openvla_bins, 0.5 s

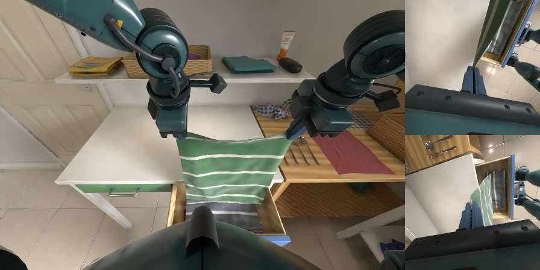R 225 -3 361, -1 53 85, 0 85 -53, 2. L -53 -4 358, 1 52 85, 3 85 -52, 2. Base. Head 0 43. Camera 1403, 0 -73 -68

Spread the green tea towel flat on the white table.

128 119 174 138 128 127 0 127 118 174 139 128 128 1 128 128 128 128 128
